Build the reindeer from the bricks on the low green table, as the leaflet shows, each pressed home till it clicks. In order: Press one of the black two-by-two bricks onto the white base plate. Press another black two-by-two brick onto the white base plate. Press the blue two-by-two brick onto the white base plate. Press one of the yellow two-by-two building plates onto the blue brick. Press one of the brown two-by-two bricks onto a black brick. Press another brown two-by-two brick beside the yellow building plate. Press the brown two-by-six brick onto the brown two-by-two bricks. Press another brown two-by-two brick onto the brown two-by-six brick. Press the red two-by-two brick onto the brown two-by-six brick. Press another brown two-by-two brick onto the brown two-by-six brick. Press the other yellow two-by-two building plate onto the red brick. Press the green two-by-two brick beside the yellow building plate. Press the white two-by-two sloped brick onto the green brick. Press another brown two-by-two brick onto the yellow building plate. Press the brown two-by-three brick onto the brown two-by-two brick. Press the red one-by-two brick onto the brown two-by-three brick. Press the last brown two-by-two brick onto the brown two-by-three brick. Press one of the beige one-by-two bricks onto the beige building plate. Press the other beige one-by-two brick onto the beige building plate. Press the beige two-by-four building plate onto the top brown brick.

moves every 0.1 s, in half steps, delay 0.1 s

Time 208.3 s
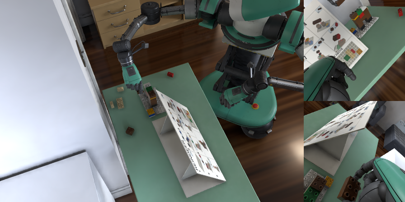C557 R457838485500600500536500407026t518519624i516574625m507545563r490543556l478542550e473814581 L562855469497600503600503505030t515484624i515423625m507456574r490460566l478461559e669830467

E565507
E598511
E620513
E625514
E610512
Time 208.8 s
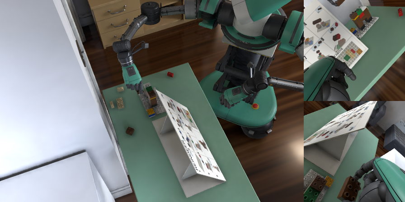C557 R457838485500600500536500407026t518519624i516574625m507545563r490543556l478542550e473814581 L562855469497600503600503505030t515484624i515423625m507456574r490460566l478461559e669830467

Rt502541484 E578509
hold
hold
hold
hold
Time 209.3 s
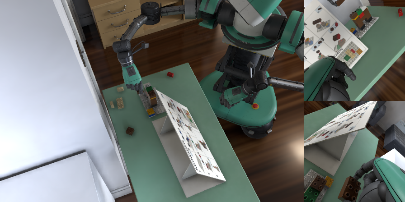C557 R457838485500600500536500407026t516519624i516575625m507545563r490543556l478542550e473814581 L562855469497600503600503505030t515484624i515423625m507456574r490460566l478461559e669830467

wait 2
R501500503
R509510512
R519520523
R528534535500498500500
R530544539
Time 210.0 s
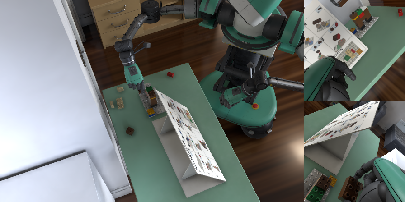C557 R458840487500600500536500407026t516519624i516575625m507545563r490543556l478542550e473815584 L562856469497600503600503505030t515484624i515423625m507456574r490460566l478461559e669830467

R522544530500498500500
R512536514
R504522505
hold
hold
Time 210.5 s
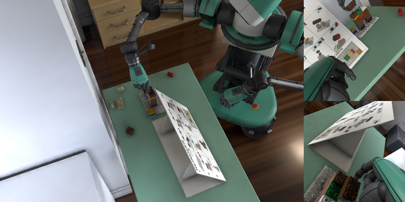C557 R463850493500600500537500407026t516519624i516575625m507545563r490543556l478542550e473817593 L562856469497600503600503505030t515484624i515423625m507456574r490460566l478461559e669830467

hold
R511492493
R524488484
R536484475499500502500
R540488473
R531502479
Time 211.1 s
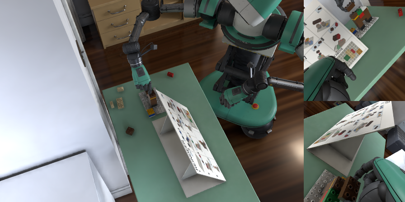C557 R467848490500600500537500407026t516519624i516575625m507545563r490543556l478542550e473817591 L562855469497600503600503505030t515484624i515423625m507456574r490460566l478461559e669830467

R515516490
R505516499
hold
hold
hold
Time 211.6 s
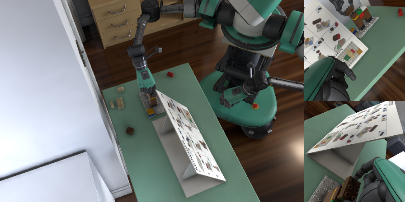C557 R471850487499600500537500407026t516519624i516575625m507545563r490543556l478542550e473818589 L562855469497600503600503505030t515484624i515423625m507456574r490460566l478461559e669830467

R500508500499498502500
R500514500t505540485
R500516500
R500512500
R500514500
R500516500
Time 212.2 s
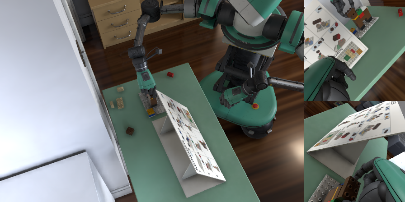C557 R471853487499600499538500407026t517519624i516575625m507545563r490543556l478542550e473819590 L562855469497600503600503505030t515484624i515423625m507456574r490460566l478461559e669830467

R500522500
R500526500
R500522500
hold
hold
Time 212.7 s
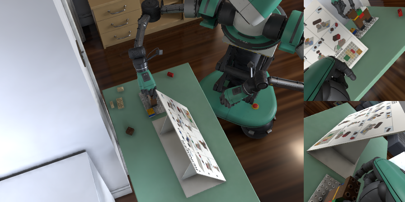C557 R471854487498600499537499407026t517519624i516574625m507545563r490543556l478542550e473819590 L562855470497600503600503505030t515484624i515423625m507456574r490460566l478461559e669830467

R500514500t502522495i502478495
R500506500t500501500i500500501
R500502500t500499500i500501500
R500500500t500499500i500501500
Rt500499500i500501500
R502494501t500499500i500502500e500490500
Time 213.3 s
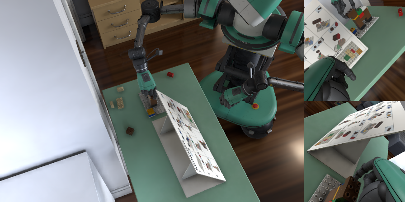C557 R471854487499600500538500407030t517516624i516577625m507545563r490543556l478542550e473819590 L562856469497600503600503505030t515484624i515423625m507456574r490460566l478461559e669831467

R502480501500502500500t500491500i500509500m500499504r500500503l500499503
R500462500500506500500t499493500i499508500m500498507r500499504
R500456500500518500500t499496500i499504500m500498507r500498507l501498506
R500456500500528500500t499501500i499499500m500500506l501499503
R502456501500536500500m500501504r499501503
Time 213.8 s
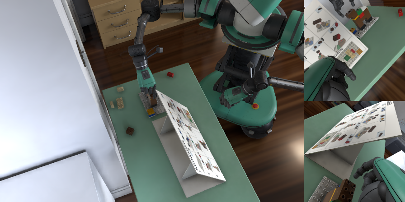C557 R471848487499600500532500405040t516509624i515585626m507543569r490541560l478540554e473817590 L562855469497600503600503505030t515484624i515423625m507456574r490460566l478461559e669830467

R501454503500538500500m500501503r500500502l500500502
R503454507500540500500r500500502
R505456510500540500500r500499502
R510462518500540500500l500500502
R512470526500540500500r500499501
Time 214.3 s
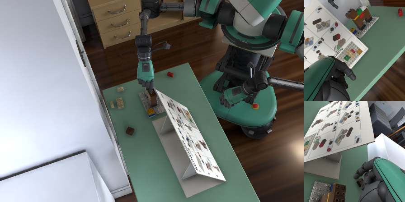C557 R472838488499600500503500400038t515510624i515583626m507543574r490541565l478540558e473814592 L562855469497600503600503505030t515484624i515423625m507456574r490460566l478461559e669830467

R516486535500540500500
R519502539500540500500
R519516539500540500500
R518524536501540498500
R517526534501540498500
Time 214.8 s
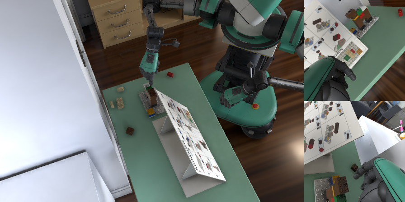C557 R476835496498600500464499407038t515510624i515583626m507543574r490540566l478540559e474813600 L562855469497600503600503505030t515484624i515423625m507456574r490460566l478461559e669830467

R517528534501540498500
R514528534500540500500
R517528534500540500500
R517528534500540500500
R517528534501540498500
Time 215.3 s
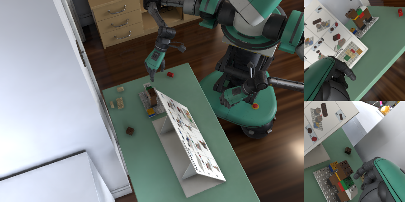C557 R480842505499600500434499425038t515510624i515583626m507543574r490540566l478540559e476814605 L562855469497600503600503505030t515484624i515423625m507456574r490460566l478461559e669830467

R515528533501540498500
R515528533501540498500
R515528533500540500500
R517528534500540500500
R517528534500540500500
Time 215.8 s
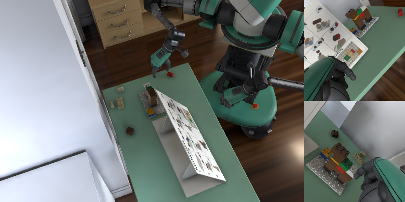C557 R484849514500600500412500453038t515510624i515583626m507543574r490540566l478540559e476815605 L562855469497600503600503505030t515484624i515423625m507456574r490460566l478461559e669830467

R515528533500540500500
R515528533503540499500e495500481
R515528533503540499500
R515526533500540500500
R517530534500540500500
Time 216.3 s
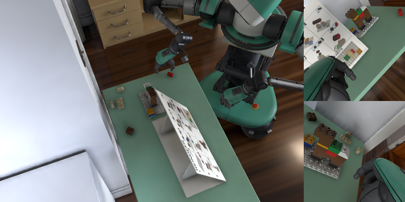C557 R488856522500600500401500486038t515510624i515583626m507543574r490540566l478540559e475816602 L562856469497600503600503505030t515484624i515423625m507456574r490460566l478461559e669830467

R517530534501540498500e497492482
R516530531501540498500e497472482
R512528531500540500500e499464483
R512530531500540500500e499470483
R511532528501536498500e501482479
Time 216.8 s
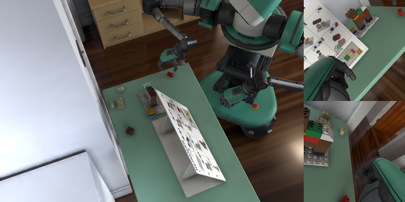C557 R492864530500600499402500521038t515510624i515583626m507543574r490540566l478540559e474812598 L562855469497600503600503505030t515484624i515423625m507456574r490460566l478461559e669830467

R509530520503532499500e497490477
R506528513502524501500e498498480
R505526508500514500500
R502514504500506500500
R501506503
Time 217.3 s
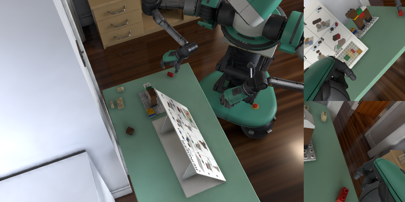C557 R494871534499600499410500544038t515510624i515583626m507543574r490540566l478540559e474810594 L562855469497600503600503505030t515484624i515423625m507456574r490460566l478461559e669830467

hold
hold
hold
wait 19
R503524499t500503500i500497500
R505546499498502499500t500505500i500496500
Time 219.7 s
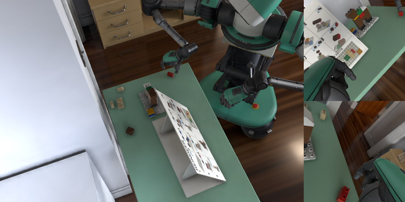C557 R494872535499600500411499545038t515510624i515583626m507543574r490540566l478540559e474810593 L562855469497600503600503505030t515484624i515423625m507456574r490460566l478461559e669830467

R505548499i500496500
R503530499t500504500i500495500
Rt500504500i500495500
Ri500494500
Rt500504500i500494500
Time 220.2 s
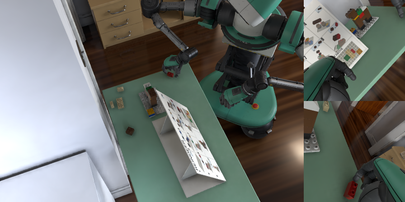C557 R495881534500600499411500546029t515516624i515576626m507543574r490540566l478540559e473813591 L562855469497600503600503505030t515484624i515423625m507456574r490460566l478461559e669831467

R500500500t500504500i500493500
Rt500504500i500493500
Rt500504500i500493500
Rt500504500i501493500
Rt500501500i500497499
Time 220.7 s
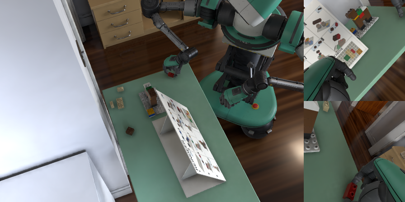C557 R495881534500600499411500546019t515522624i515567626m507543574r490540566l478540559e473813591 L562855469497600503600503505030t515484624i515423625m507456574r490460566l478461559e669830467

Rt501516496i503483494m500500499r500500498l501500499
Rt503531489i506470486m500500497r500500497l501500497
Rt505542482i508462480r500500497
Rm500500497r500500497l501500498
Ri508462480m500500497r500500497l500500498
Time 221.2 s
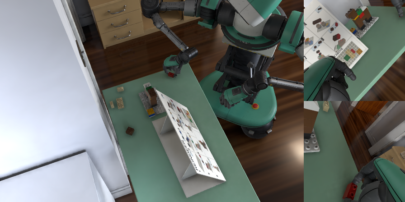C557 R495881534500600499411500546015t516524624i515564625m507544571r490540563l479540557e473813591 L562855469497600503600503505030t515484624i515423625m507456574r490460566l478461559e669831467

Rt504540483m500500497r500500497l500500498
R500496500i508461479m500500497r500500497l500500498
R500478500500496500500
R498456499500492500500m500500497r500501497l500501498
R496432491500482500500
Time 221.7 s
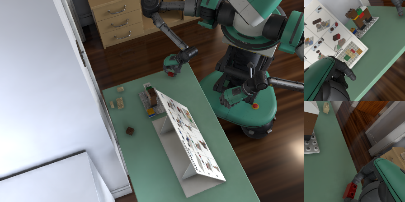C557 R495879534500600499411500545015t516524624i515564625m507544567r490540559l479540554e473812592 L562856469497600503600503505030t515484624i515423625m507456574r490460566l478461559e669831467

R491416476500472500500m500500497l500501498e504474512
R481414454502466501500
R471420431502462501500m500501498r499501499l500501499
R463434415500460500500
R460446408500458500500
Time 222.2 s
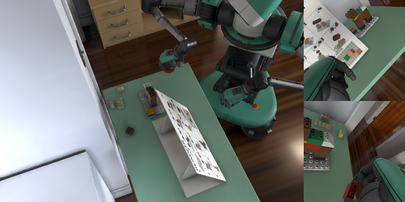C557 R491860526500600500403500523015t516524624i515564625m507544563r490541557l478541551e474806593 L562855469497600503600503505030t515484624i515423625m507456574r490460566l478461559e669831466

R458452403499458502500r500502499e502476466
R459454401497460501500e503472467
R458456400497460501500
R458460403499460502500
R461466409499464502500
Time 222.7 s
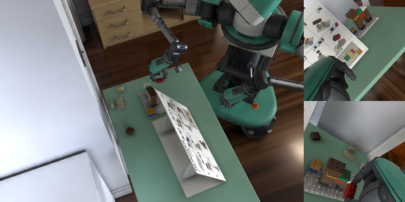C557 R481847501500600500401500487015t516524624i515564625m507545563r490543556l478542551e475800584 L562855469497600503600503505030t515484624i515423625m507456574r490460566l478461559e669830467

R467476419497468501500
R476498443497476501500
R485514467497484501500e503500488
R494518487
hold
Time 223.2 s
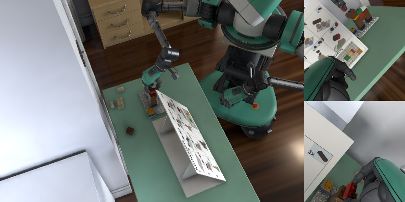C557 R473844484500600500407500462015t516524624i515564625m507545563r490543556l478542551e476799577 L562856469497600503600503505030t515484624i515423625m507456574r490460566l478461559e669830467

hold
hold
R497510501
R497520501501502498500
R497522501
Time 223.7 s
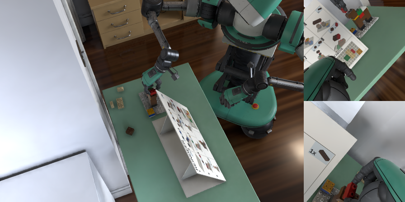C557 R473846484500600500407500462015t516524624i515564625m507545563r490543556l478542551e476799577 L562855469497600503600503505030t515484624i515423625m507456574r490460566l478461559e669830467

R499516502
R499512502
R502510501
R500510500
hold
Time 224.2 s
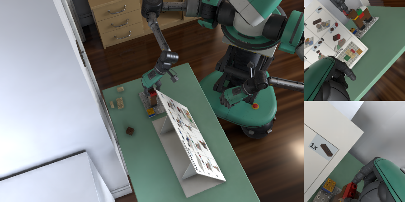C557 R472849484500600500407500463015t516525624i515564625m507545563r490543556l478542551e475800577 L562855469497600503600503505030t515484624i515423625m507456574r490460566l478461559e669830467

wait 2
Rt502522494i504479493
R500502500t500499500i500499500
R500500500i500501500
Rt500499500i499501500
Rt500499500i500501500
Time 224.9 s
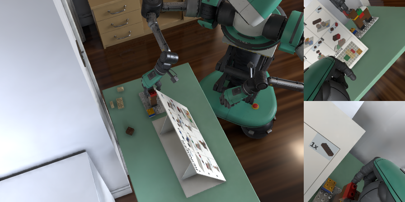C557 R472849484501600500407500463019t516522624i516566626m507545563r490543556l478542551e475800576 L562856469497600503600503505030t515484624i515423625m507456574r490460566l478461559e669831467

Rt500498500i500502500
Rt500494499i500509499m500499504r500499504l501498502
R500494500t500493500i500510500m500499506l500499503
R500480500t499496500m499500507r500498507l500498505
R496462495500496500500t499499500m499500506l500499504
R478456475500488500500t500501500m500500505r500501503l500500503
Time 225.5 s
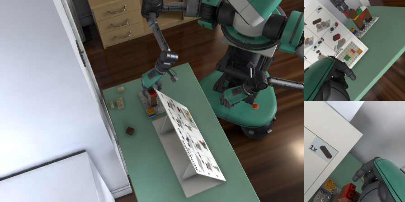C557 R472847483501600500407501463030t515515624i515577626m506544570r490541562l478540556e475800576 L562855469497600503600503505030t515484624i515423625m507456574r490460566l478461559e669831467

R456462453500480500500t500501500r500500502l501500502e507486481
R440472436500474500500m500500502r500500502e508490467
R431476428499470502500l501500501e509494459
R429482425499468502500r500499501l500500501e512500449
R427486423497468501500r500499501l500500501e515506444
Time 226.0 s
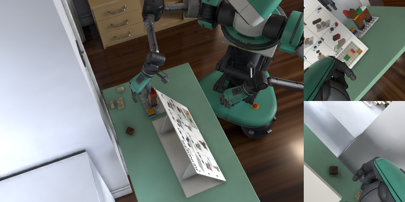C557 R461839472501600501415501447029t515516624i515577626m506544574r490541565l479539558e477797570 L562856469497600503600503505030t515484624i515423625m507456574r490460566l478461559e669831467

R429502425497470501500e519512434
R431520428499470502500
R444550441499470502500
R462578458497468501500
R480598479496468502500
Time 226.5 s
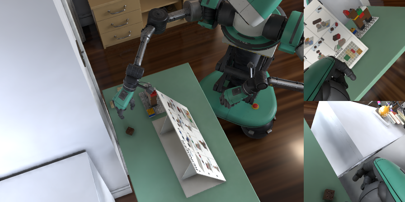C557 R443844453501600501434501425029t515516624i515577626m506544574r490540566l479539559e482801553 L562856469497600503600503505030t515484624i515423625m507456574r490460566l478461559e669831467

R491604492496470502500
R497598501499474502500e494542506
R499586502500476500500
R502564501500482500500
R502548501498490499500
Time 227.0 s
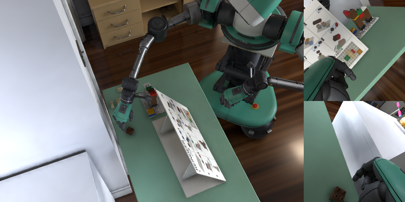C557 R441867451500600501454500411029t515516624i515577626m506544574r490540566l479539559e482813551 L562855469497600503600503505030t515484624i515423625m507456574r490460566l478461559e669830467

R501524498497496501500
hold
hold
hold
R501522503t500505500i500494499
R501544505
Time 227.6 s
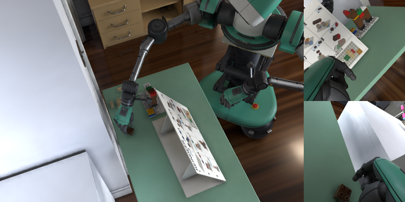C557 R441872451500600499457499410029t515516624i515577626m506544574r490540566l479539559e482817551 L562855469497600503600503505030t515484624i515423625m507456574r490460566l478461559e669830467

R502546504
R502528501t500504500i500497500
hold
Rt500503500i500497500
R500498500t500504500i500497500
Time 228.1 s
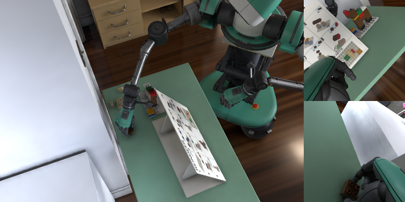C557 R442880451500600500457500410020t515523624i516570625m506544574r490540566l479539559e482820551 L562856469497600503600503505030t515484624i515423625m507456574r490460566l478461559e669830467

Ri499497500
Rt500499500i500501500
Rt501514497i502486497m500500499r500500499l500500499
Rt502529490i504472490m500500497r500500497l500500497
Rt504539482i506463482l501500497
Rm500500497r500500497
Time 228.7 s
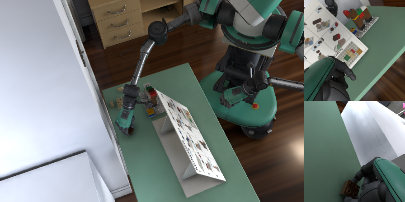C557 R442880451500600499457499410014t515526624i516567625m506544573r490540565l478539558e482820551 L562855469497600503600503505030t515484624i515423625m507456574r490460566l478461559e669830467

Rt505539482i507462481m500500497r500500497l501501498
R500496500t505538483m500500497l501501498
R500480500500502500500m500500497r500500497l500500498
R500456500500504500500m500500497l500500498
R500430500500512500500m500500497r500501497l500500498e497462505
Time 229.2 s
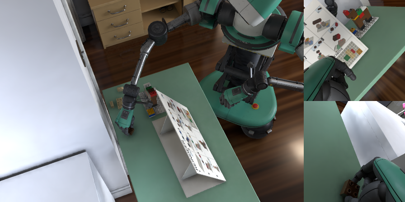C557 R442880451500600500457500410013t515528624i516567625m506544568r490540561l479540555e482820551 L562855469497600503600503505030t515484624i515423625m507456574r490460566l478461559e669830467

R502412501501518498500e498452503
R501396503500524500500m500500497r500501498l500501498e499446502
R503392507500526500500
R510390518500526500500
R522400534503526499500m500501499r499501499l500501500
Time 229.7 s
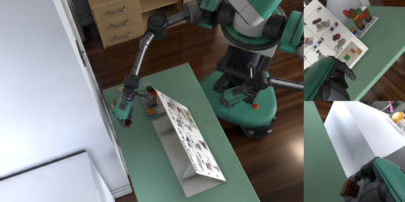C557 R442857451500600499443499418013t515528624i516567625m506544563r490541557l478541551e481808553 L562855469497600503600503505030t515484624i515423625m507456574r490460566l478461559e669830467

R536418557502526501500
R546438574500526500500e479464578
R554462589500526500500r500502499e478474583
R558474593501526498500e484488581
R563480594503526499500e489492573
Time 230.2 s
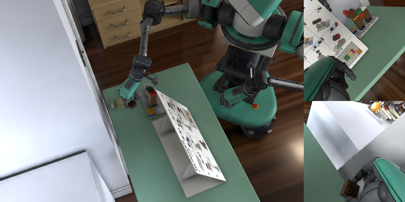C557 R451838466499600499425499434014t515528624i516567625m506545562r490542556l478542551e477799568 L562856469497600503600503505030t515484624i515423625m507456574r490460566l478461559e669831467

R564480592504526498500
R565478586504526498500
R565480574501524498500
R547516549501522498500
R527554525501520498500
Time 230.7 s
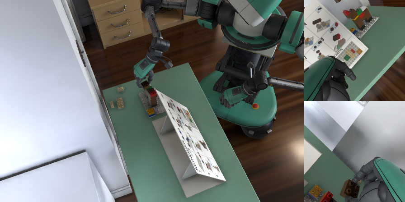C557 R465833486499600499413499451014t515528624i516567625m506545562r490543556l478542551e475798584 L562856469497600503600503505030t515484624i515423625m507456574r490460566l478461559e669831467

R509568508504514498500
R504552500503508499500e500504493
R503528499501504498500
hold
hold
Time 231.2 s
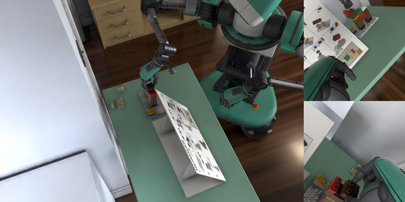C557 R470844491500600500407500463014t515528624i516567625m506545562r490543556l478542551e475801584 L562855469497600503600503505030t515484624i515423625m507456574r490460566l478461559e669830467

hold
R501504494501500503500
R503510490499502506500
R505512491
R502510497
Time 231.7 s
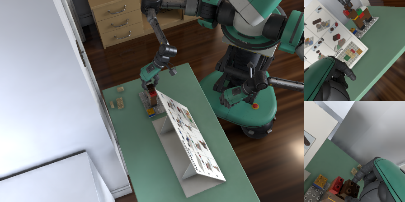C557 R470846490498600499407498464014t515528624i516567625m506545562r490543556l478542551e475801583 L562855469497600503600503505030t515484624i515423625m507456574r490460566l478461559e669830467

R501506498
R500506500
R501504498
R500506500
R502512501
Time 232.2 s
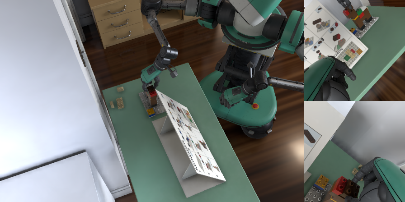C557 R471848489498600499407497464014t515528624i516567625m506545562r490543556l478542551e475801582 L562855469497600503600503505030t515484624i515423625m507456574r490460566l478461559e669830467

R502518501
R502524501
R500530500501500498500
hold
hold
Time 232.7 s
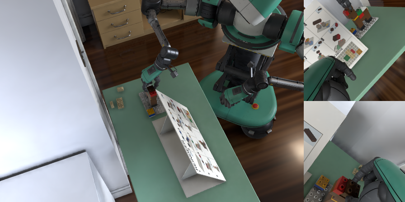C557 R471848489497600498407496464013t515529623i516568625m506545562r490543556l478542551e474802582 L562855470497600503600503505030t515484624i515423625m507456574r490460566l478461559e669830467

R499528502
hold
R499526502
R499514502
R499504502
R500496500
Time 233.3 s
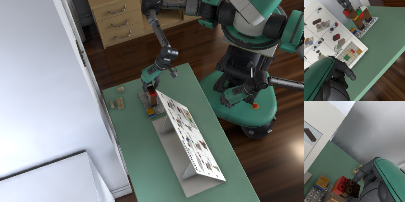C557 R471848489497600498407497464013t515528623i516568625m506545562r490543556l478542551e474802583 L562856470497600503600503505030t515484624i515423625m507456574r490460566l478461559e669830467

R500492500
R500492500
hold
hold
hold
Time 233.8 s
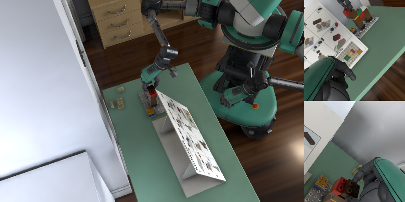C557 R471847489498600499407498464013t515528624i516568625m506545562r490543556l478542551e475801582 L562855469497600503600503505030t515484624i515423625m507456574r490460566l478461559e669830467

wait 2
R501498503499500502500
R502496504498500503500
R502498504498502503500
R502504501
R501506498
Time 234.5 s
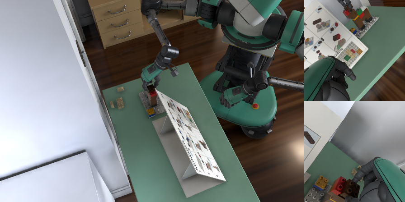C557 R471846490496600498407496465013t515528624i516568625m506545562r490543556l478542551e474801583 L562855469497600503600503505030t515484624i515423625m507456574r490460566l478461559e669830467

R501506498
R501506498
R500508500
R500510500
R500516500
